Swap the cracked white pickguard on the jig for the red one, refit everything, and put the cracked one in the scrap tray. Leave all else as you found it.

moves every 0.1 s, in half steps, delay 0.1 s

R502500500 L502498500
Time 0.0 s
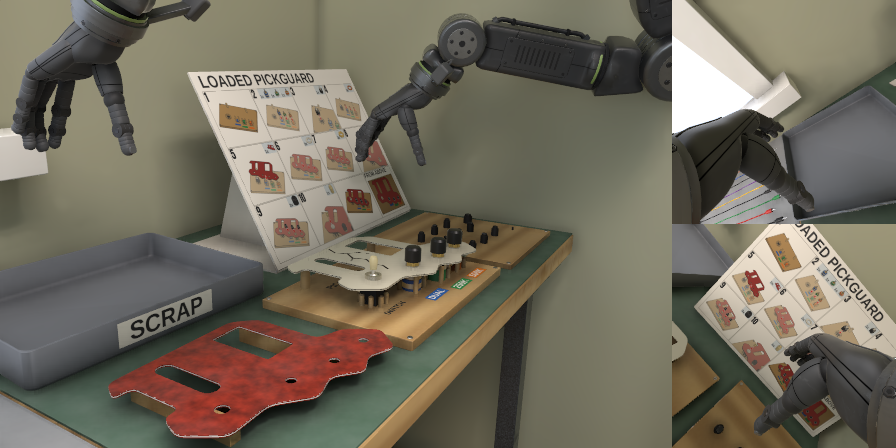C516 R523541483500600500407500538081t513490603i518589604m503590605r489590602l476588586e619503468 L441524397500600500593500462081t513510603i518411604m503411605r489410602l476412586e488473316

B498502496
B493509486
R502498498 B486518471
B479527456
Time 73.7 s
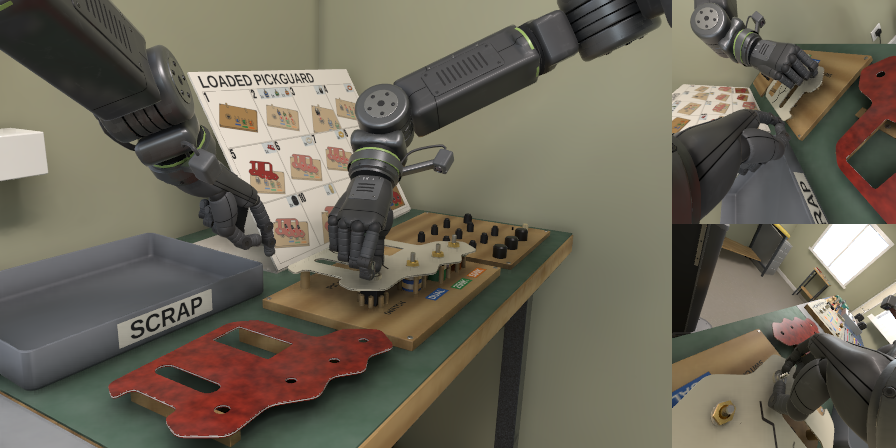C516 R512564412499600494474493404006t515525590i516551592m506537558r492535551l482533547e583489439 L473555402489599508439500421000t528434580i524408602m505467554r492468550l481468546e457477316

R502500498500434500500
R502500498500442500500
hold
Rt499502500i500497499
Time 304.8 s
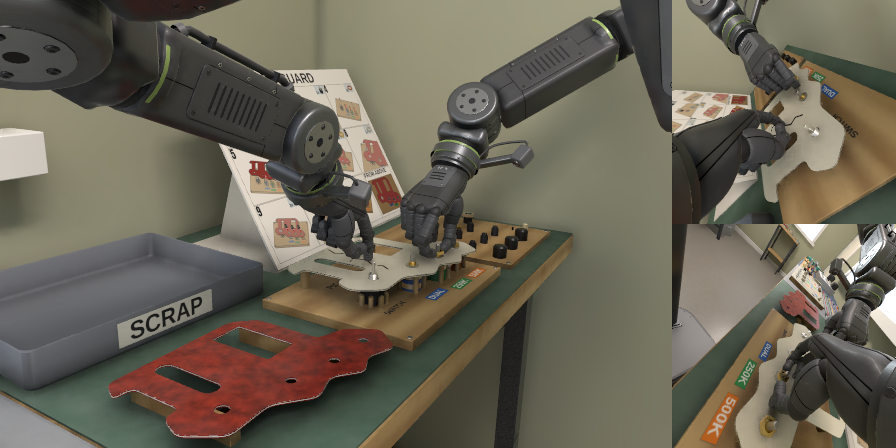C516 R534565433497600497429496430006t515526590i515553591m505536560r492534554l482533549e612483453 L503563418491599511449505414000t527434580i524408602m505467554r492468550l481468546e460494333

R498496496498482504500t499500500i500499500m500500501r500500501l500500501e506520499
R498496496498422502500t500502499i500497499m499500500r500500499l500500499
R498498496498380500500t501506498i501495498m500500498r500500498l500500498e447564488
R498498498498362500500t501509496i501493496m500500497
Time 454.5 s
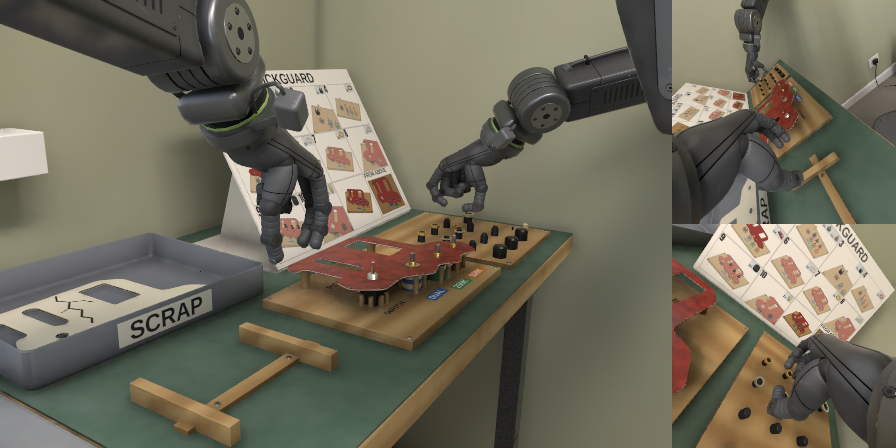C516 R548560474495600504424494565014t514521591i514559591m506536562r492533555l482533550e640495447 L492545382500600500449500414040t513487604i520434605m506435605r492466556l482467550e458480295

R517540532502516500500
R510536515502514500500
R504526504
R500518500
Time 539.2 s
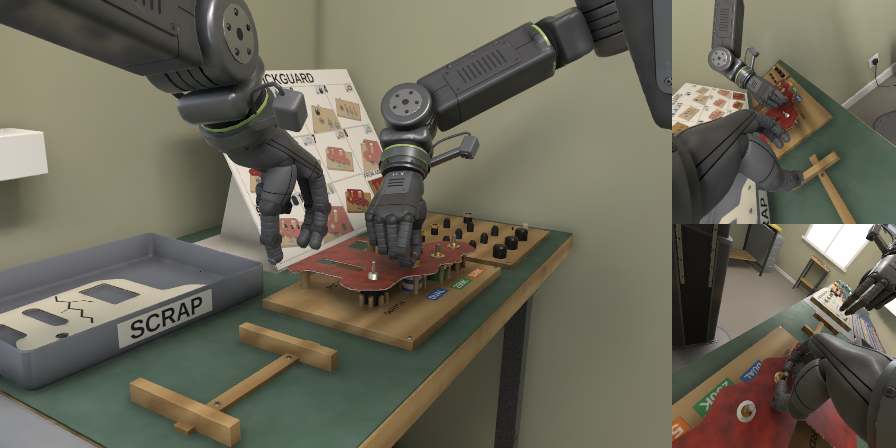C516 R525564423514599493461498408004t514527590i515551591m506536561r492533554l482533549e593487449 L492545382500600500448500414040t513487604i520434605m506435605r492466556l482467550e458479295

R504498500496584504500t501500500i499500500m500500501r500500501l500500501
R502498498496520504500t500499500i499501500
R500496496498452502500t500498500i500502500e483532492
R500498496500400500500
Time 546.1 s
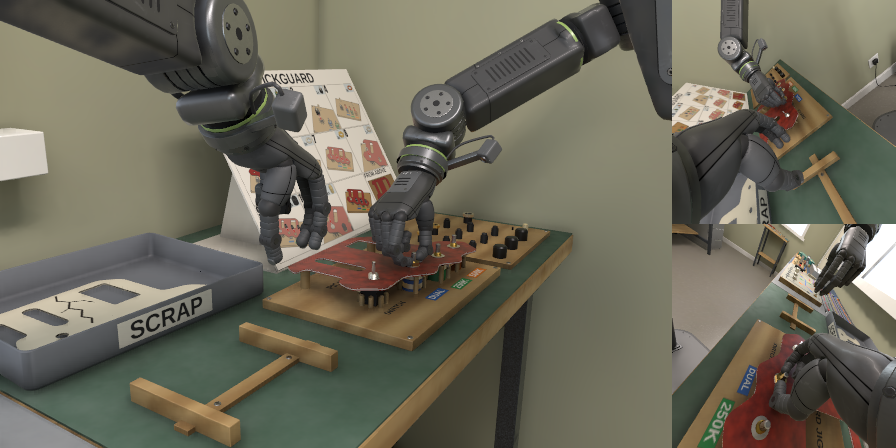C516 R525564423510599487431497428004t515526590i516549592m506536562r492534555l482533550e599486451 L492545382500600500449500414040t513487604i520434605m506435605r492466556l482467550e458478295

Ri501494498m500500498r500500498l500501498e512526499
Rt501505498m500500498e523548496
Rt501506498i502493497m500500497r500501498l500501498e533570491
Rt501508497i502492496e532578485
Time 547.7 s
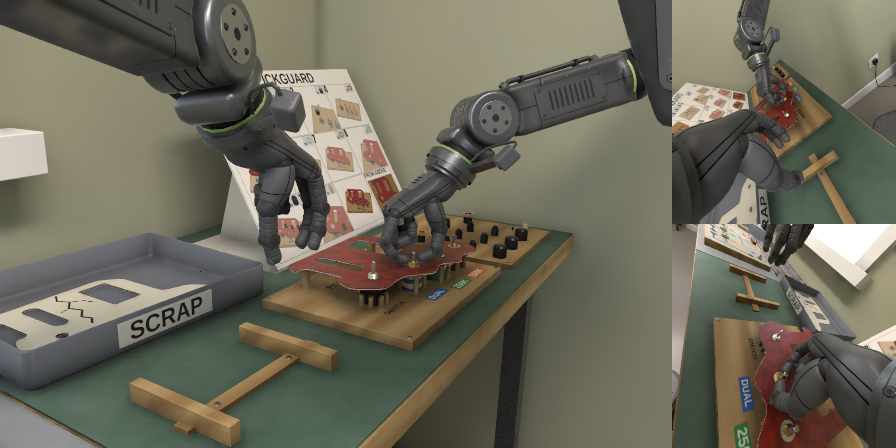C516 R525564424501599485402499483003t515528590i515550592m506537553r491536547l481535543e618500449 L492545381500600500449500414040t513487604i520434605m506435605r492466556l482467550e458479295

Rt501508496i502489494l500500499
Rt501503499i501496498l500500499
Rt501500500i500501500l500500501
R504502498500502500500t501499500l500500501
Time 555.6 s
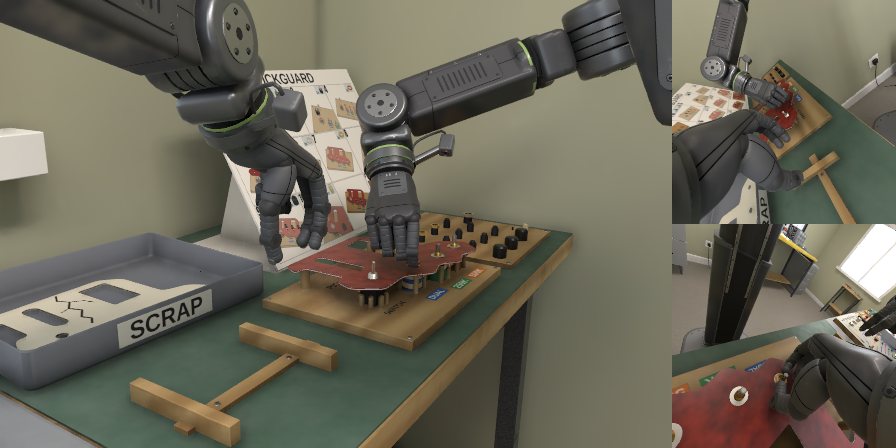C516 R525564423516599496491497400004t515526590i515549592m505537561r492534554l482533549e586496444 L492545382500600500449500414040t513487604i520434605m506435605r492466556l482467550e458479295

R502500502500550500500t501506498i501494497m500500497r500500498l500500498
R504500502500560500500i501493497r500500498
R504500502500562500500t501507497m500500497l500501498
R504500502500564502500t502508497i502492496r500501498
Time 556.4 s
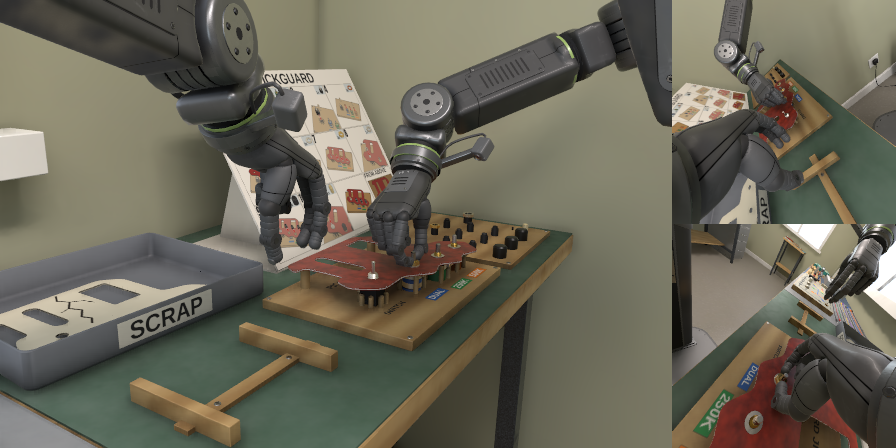C516 R525564423511599489438498421004t513526590i515549592m505537555r492535550l482534545e599493449 L492545382500600500449500414040t513487604i520434605m506435605r492466556l482467550e458479295

R504500502498548500500
Rt503509496i501490495m500500499l500501499e517488506
Rt501504499i500496498m500499500l500500499
Rt500499500i499500500m500500501l500500501
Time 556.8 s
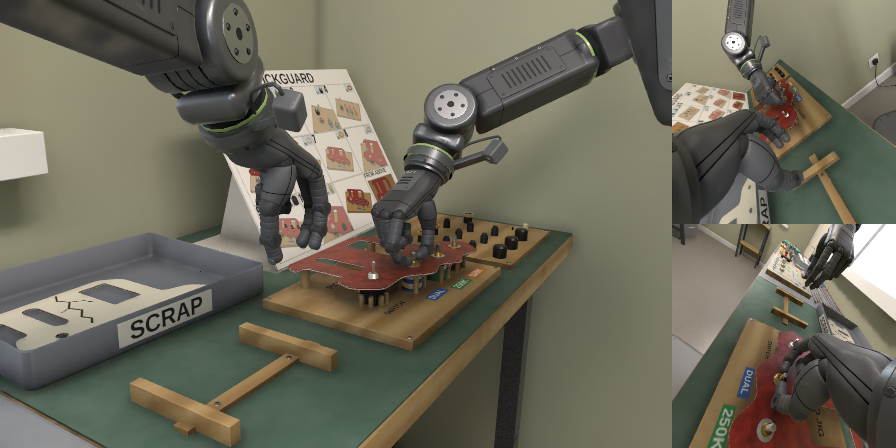C516 R525564424508599486421498438005t513526590i518549593m505538553r491535548l482535544e605490451 L492545382500600500449500414040t513487604i520434605m506435605r492466556l482467550e458479295

Rt500498500i499501500m500500501l500499501
Rt500497500i499502500
R502500500t500497500i499503500
Rt500495500i499507499m500500501r500500501
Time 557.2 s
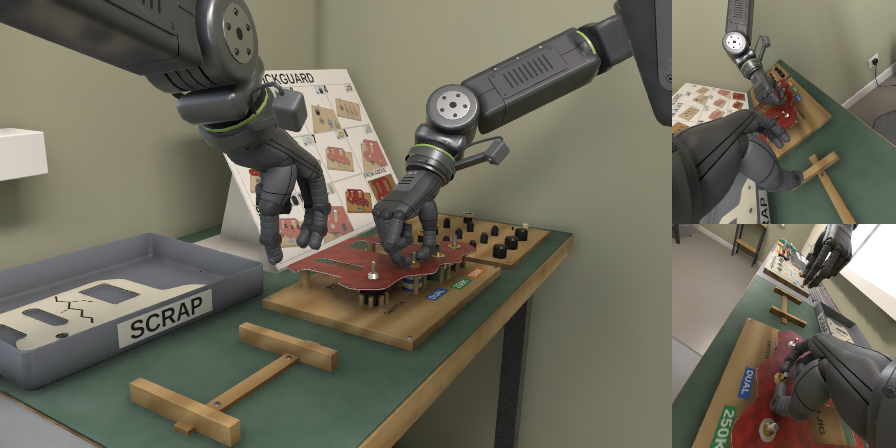C516 R525564424508599485420497439008t513524590i516551593m505537554r491535548l481534544e605490451 L492545382500600500449500414040t513487604i520434605m506435605r492466556l482467550e458479295

Rt501498500i499507499m500499504l500500502
Ri498504499m500499506r501498503l500500503
Ri499501500m500500505r500499505
Rm500500504
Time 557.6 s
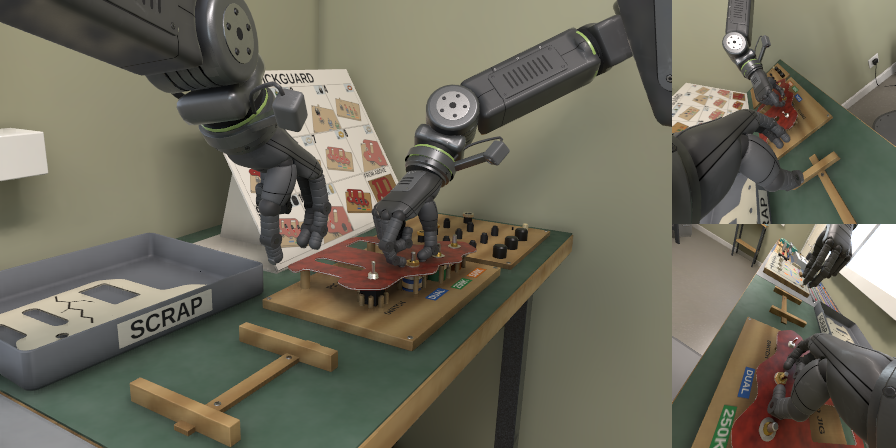C516 R525564424508599485420497440013t513521590i515558592m505536558r492535550l481534546e605490451 L492545382500600500449500414040t513487604i520434605m506435605r492466556l482467550e458479295

Rr500500503l501500501
Rr500500502l501500501
Rl500500501
Rr500500501l500500501
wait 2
R502500500500474500500t501501500i500499499l501499501
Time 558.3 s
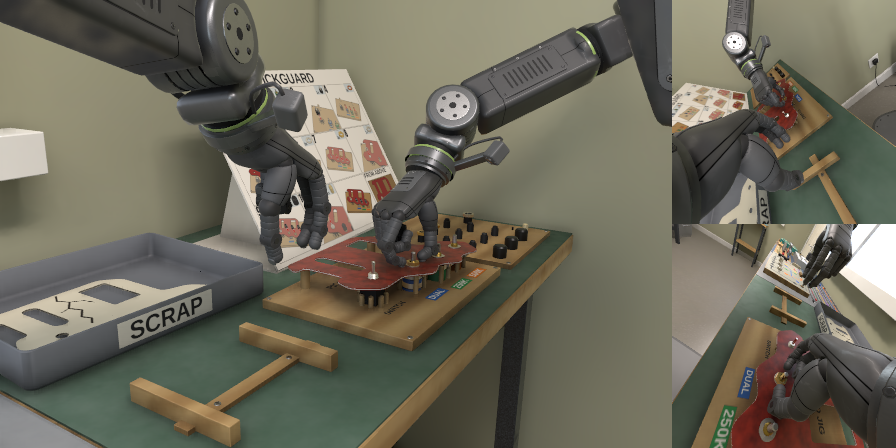C516 R525564424508599485420497439013t514522590i515557592m505536562r492534555l482534549e605490451 L492545382500600500449500414040t513487604i520434605m506435605r492466556l482467550e458479295

R502500498502448500500t501504499i501495498m500500499r500500499
R502500498500424502500t500501500i500498500m500500501r500500501
R500498496500420502500t500504499i500496499m500500499r500500499l500500499e436520479
R500498496500438502500t500503501i500497501m500500501r500500501l500500501
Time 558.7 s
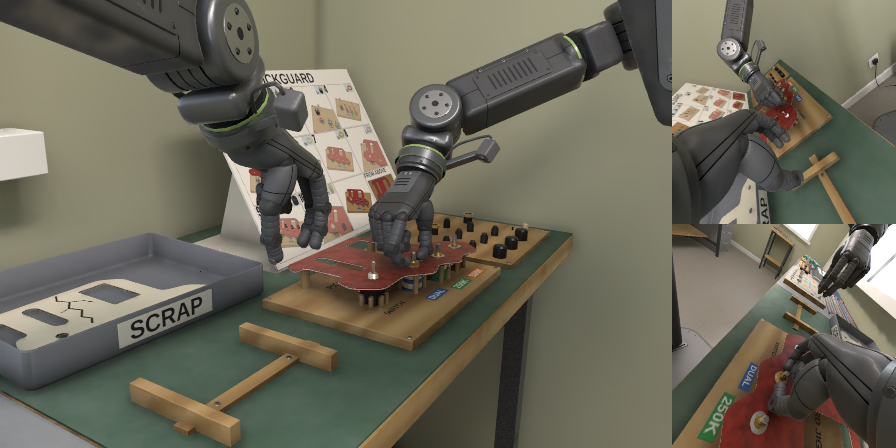C516 R525565424511599489439498421009t514524590i515554591m505536562r492534555l482533550e602492450 L492545382500600500449500414040t513487604i520434605m506435605r492466556l482467550e458479295

Ri500496501l500500501
R502496498500484500500t500502501i500496501
Rt500501500i500495500
Rt500498500i501495500
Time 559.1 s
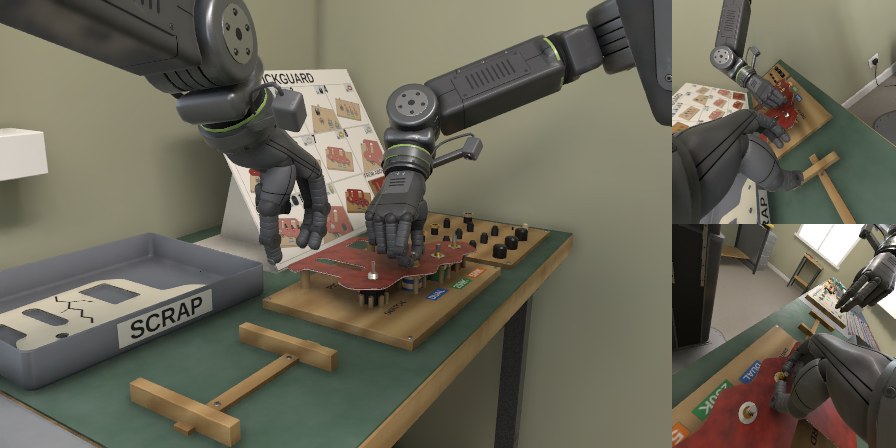C516 R525564424513599491457497410004t514527591i515550592m505536562r492534556l482533550e595494448 L492545382500600500449500414040t513487604i520434605m506435605r492466556l482467550e458479295

Rt501502498i501497498m500500499r500500499l500500499
Ri501496497m500500498r500500498l500500498
R504500500500504500500t501505498i501495497r500500497
R504500500500518500500m500500498l500500498
R504500502500536500500t500505498i501494497m500500497r500500498l500500498
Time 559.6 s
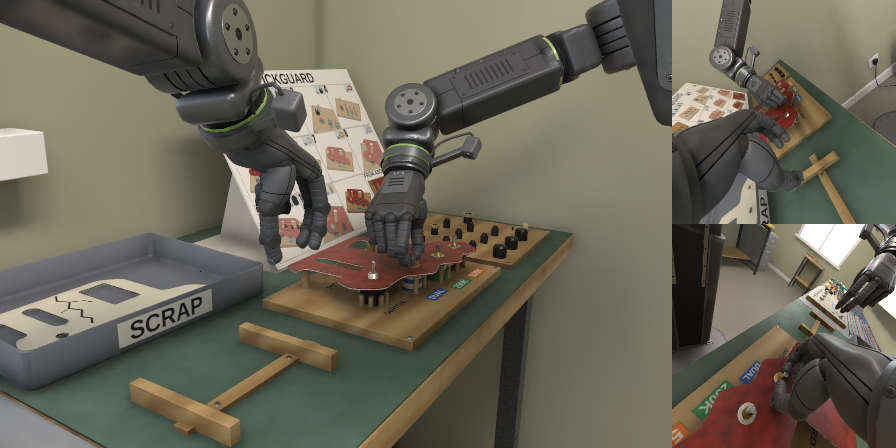C516 R525564423513599491457497410003t515527590i516549592m505536561r492534554l482533549e595494448 L492545382500600500449500414040t513487604i520434605m506435605r492466556l482467550e458479295

R504500502500552500500t501506498i501493497r500500498
R504500502500560500500t501507498i501492496m500500498r500500498l500501498e547486515
R504500502500562500500m500500498r500501498
R504500502500564500500t502508497i501491495
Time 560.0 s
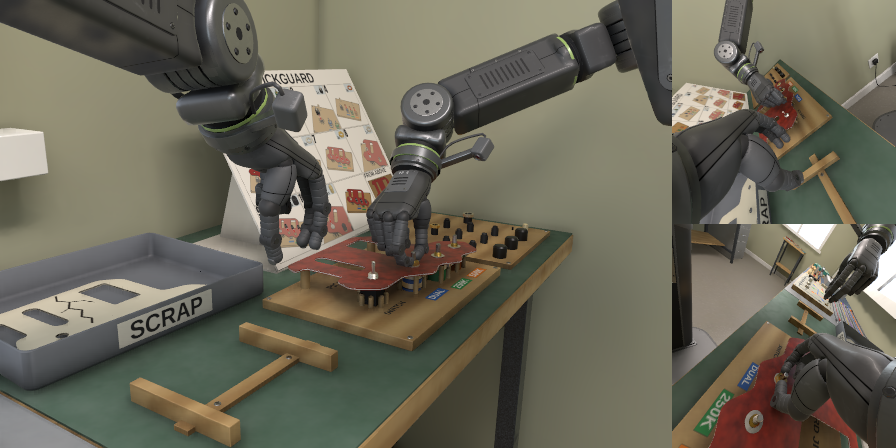C516 R525564424512599489442498419003t514527590i516549592m505536558r492534552l482533547e600493449 L492545382500600500449500414040t513487604i520434605m506435605r492466556l482467550e458479295

R504500502500564500500t503509496i501490494m500500498r500501498l500501499
R504500502500564502500e531464511
R506500503498564502500t503511495i502488493m500501498r500501498l500500498
R506502501498562502500e497436510
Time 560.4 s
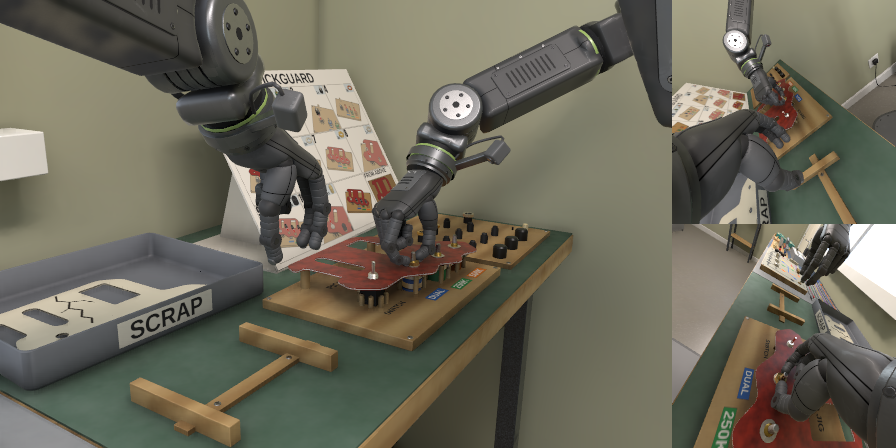C516 R525564424507599486416498446004t513527590i515550592m505536556r492535550l482535545e606489451 L492545382500600500449500414040t513487604i520434605m506435605r492466556l482467550e458479295

R506502501498546500500
Rt503509496i502491495m500500499r500500499l500501499
Rt501503499i500497499m500499500r499500500l500501500
R504500496500504500500t501499500i500501500m500500501r500500501l500500501
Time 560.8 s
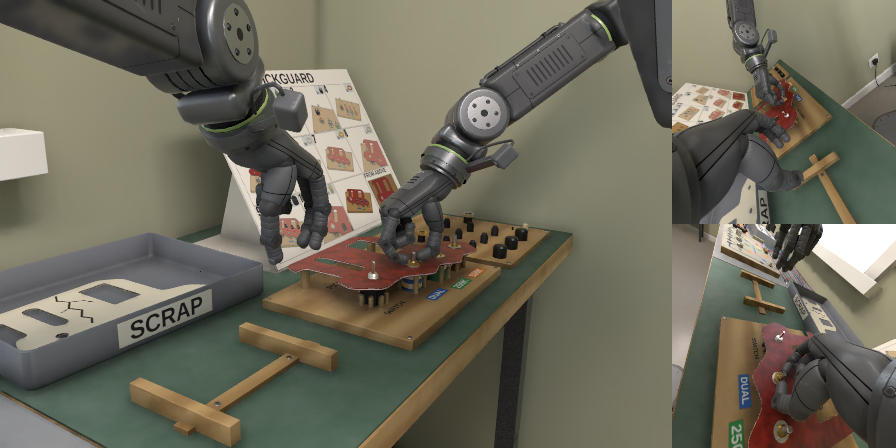C516 R525564424503599484405498470004t513527590i515549592m505537554r492535548l481535543e606480453 L492545382500600500449500414040t513487604i520434605m506435605r492466556l482467550e458479295

Rt500498500m500500501r500500501
R504500496t500497500i500503500
Rt500496500
Rt500495500i499507500m500500501r500500501l500500501
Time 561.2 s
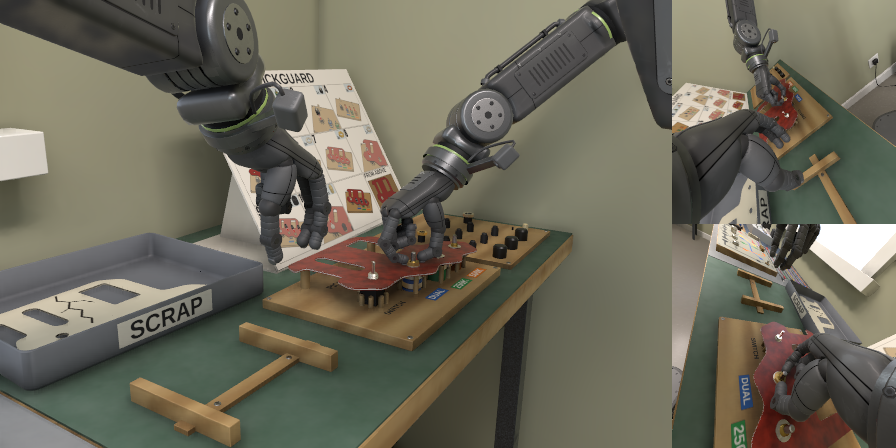C516 R525564424502599484404498472006t513525590i515551592m505537555r492535549l481535544e605479453 L492545382500600500449500414040t513487604i520434605m506435605r492466556l482467550e458479295

Rt501498501i499505500m500499504r500498503l501499502
Rm500500505
Rm500500505r500499503l500500501
Rm500500504l501499503
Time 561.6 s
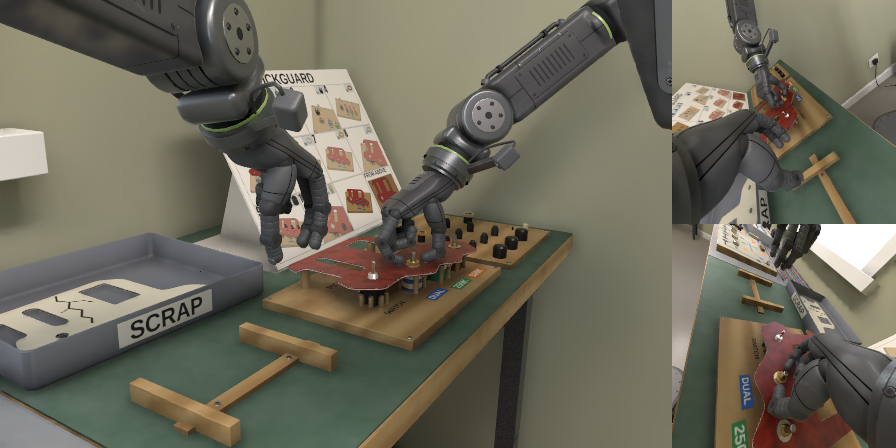C516 R525564424503599484404498472012t513522591i514557592m505536557r492534551l482534546e605479453 L492545382500600500449500414040t513487604i520434605m506435605r492466556l482467550e458479295

Rr500500502
Rr500500502
Rl500500502
Rr500500501
Rr500500501
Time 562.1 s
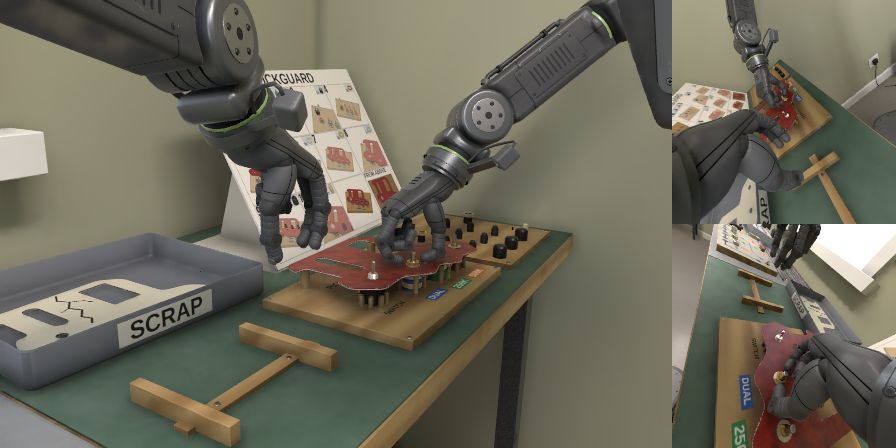C516 R525564424502599484404498472012t514522591i514557592m505536562r492534554l483533549e605479453 L492545382500600500449500414040t513487604i520434605m506435605r492466556l482467550e458479295

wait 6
R502490498t500497500i500502500
R502480498
R504464502502506496500e508478503
R507454511505514490500e506464503
R516456536508522485500e516460504
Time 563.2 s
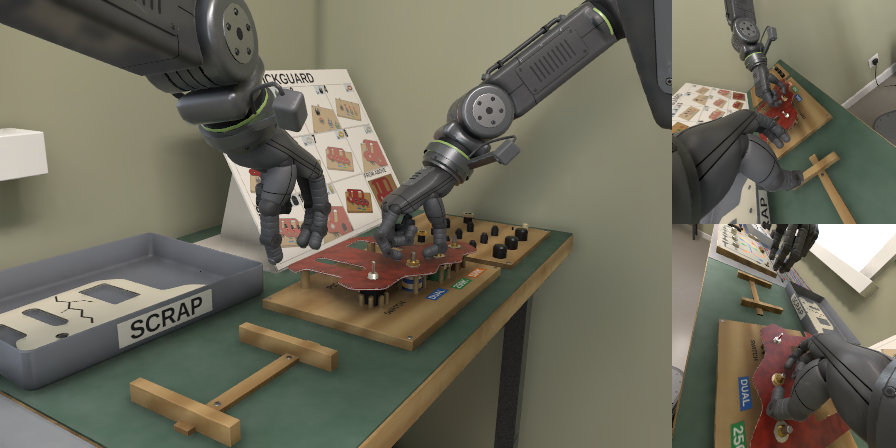C516 R525563424503599484404498472015t514520591i514559592m505536562r492534555l482533550e606478453 L492545382500600500449500414040t513487604i520434605m506435605r492466556l482467550e458479295

R527462567508528481500e522458502
R540474597508532477500e534472504
R550482616509536475500e544492505
R555488628509538473500
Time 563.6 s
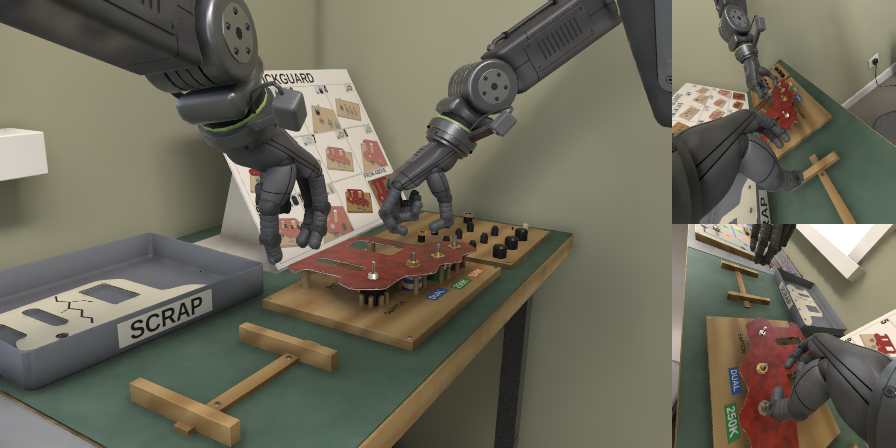C516 R528557430509599487402506483016t514519591i514559592m505536562r492534555l482533550e609471453 L492545382500600500449500414040t513487604i520434605m506435605r492466556l482467550e458479295

R557494633507538473500
R556498635505538472500
R556502635505540474500
R556504635504540476500
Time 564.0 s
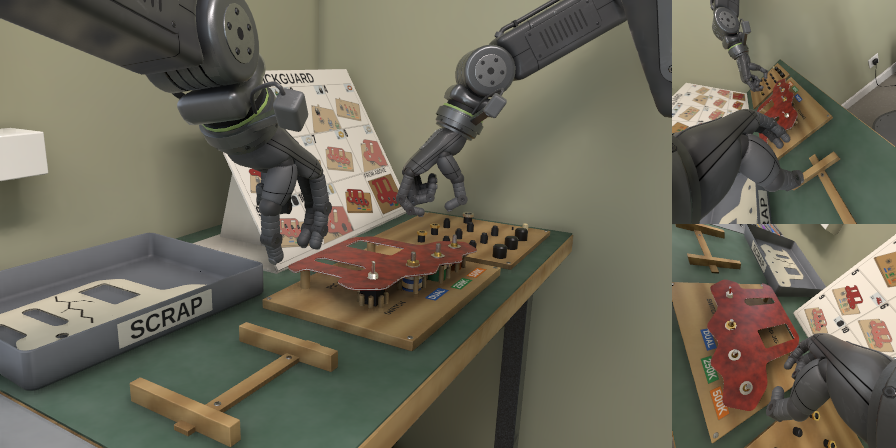C516 R537555452521597487403522505016t514519591i514559592m505536562r492534555l482533550e615471454 L492545382500600500449500414040t513487604i520434605m506435605r492466556l482467550e458478295

R558508635504540480500e502506500
R558510635505540486500e500512502
R558514635507542493500e498516500
R558518635506542497500e496528500
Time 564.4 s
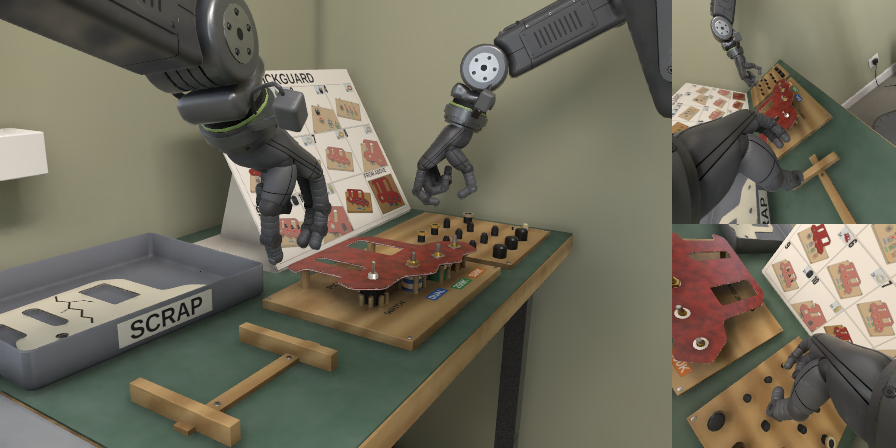C516 R546556473529594483409533526016t514519591i514559592m505536562r492534555l482533550e617472454 L492545382500600500449500414040t513487604i520434605m506435605r492466556l482467550e458478295

R559524631508542499500e492534499
R556530622508542501500e484540498
R549536610510542503500
R541540587517540512500
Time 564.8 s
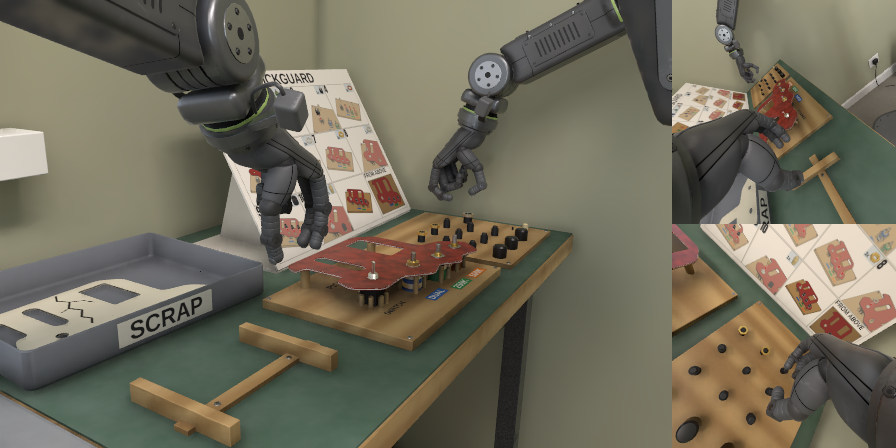C516 R554559493526594479418533546016t514519591i514559592m505536562r492534555l482533550e616477454 L492545382500600500449500414040t513487604i520434605m506435605r492466556l482467550e458479295

R534542564526538521500
R525540535533534528500e540514498
R516534516537530530500e547508497
R508526501537520534500e551512495
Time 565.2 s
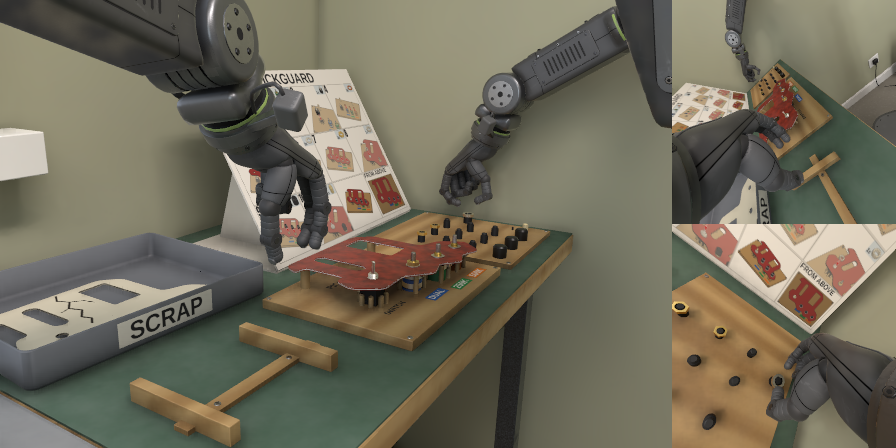C516 R559565505517597483426524563016t514519591i514559592m505536562r492534555l482533550e618481453 L492545382500600500449500414040t513487604i520434605m506435605r492466556l482467550e458479295

R503518492533510534500
R499510490523502527500
hold
hold
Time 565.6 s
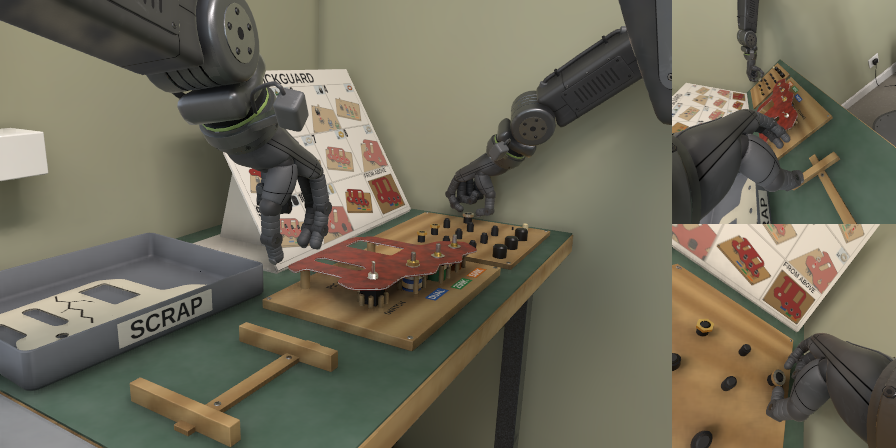C516 R560570507498600502432498574016t514519591i514559592m505536562r492534555l482533550e626483453 L492545382500600500449500414040t513487604i520434605m506435605r492466556l482467550e458479295

hold
hold
hold
R502502498
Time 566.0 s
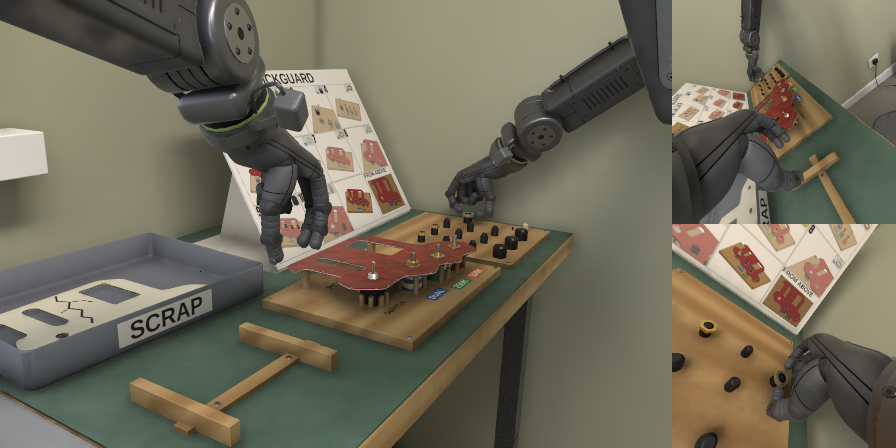C516 R560570506495600504432493573016t514519591i514559592m505536562r492534555l482533550e628484452 L492545382500600500449500414040t513487604i520434605m506435605r492466556l482467550e458479295

R502504498
R502506498
R500504498t500503500i500497500
Rt501505500i501495500
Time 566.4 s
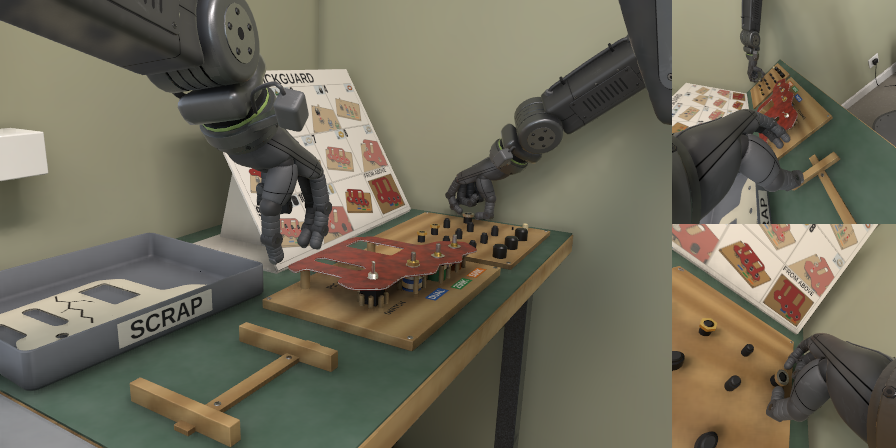C516 R560571506495600504432493573016t514519591i514559592m505536562r492534555l482533550e628485452 L492545382500600500449500414040t513487604i520434605m506435605r492466556l482467550e458479295

Ri501495500
Ri501495500
Rt500502500i500495500
Rt500502500i500495500
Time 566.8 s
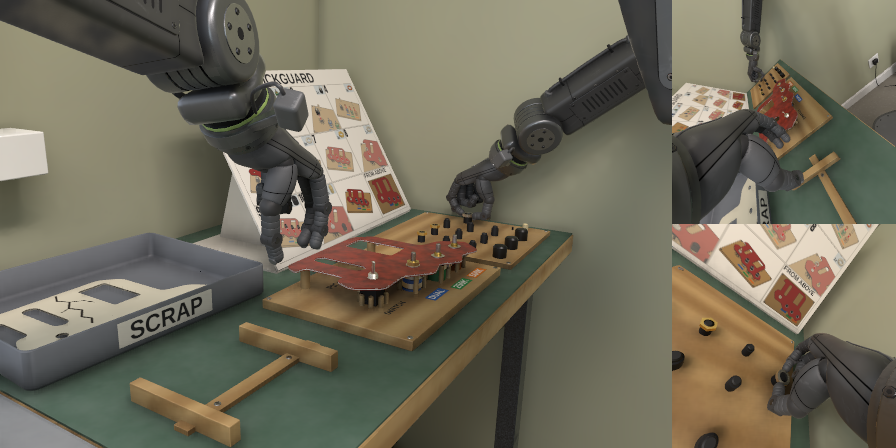C516 R560571506495600504432493573008t515524591i515553592m505536562r492534555l482533550e627485452 L492545382500600500449500414040t513487604i520434605m506435605r492466556l482467550e458479295

Rt500499499i500499499
Rt500501498i501497498m500500499r500500499l500500499
Rt500505497i501495496m500500497r500500497l500500498
Ri501495497
